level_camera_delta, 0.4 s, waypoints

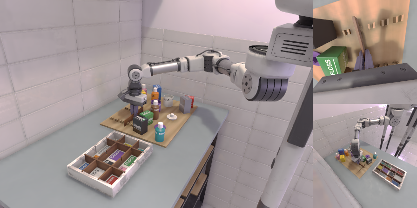R -81 534 950, -1 100 0, -89 -1 45, 4. Base. Camera 562, 2 44 90, 100 -6 0

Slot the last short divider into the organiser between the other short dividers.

R500430490500500500496 B500500500
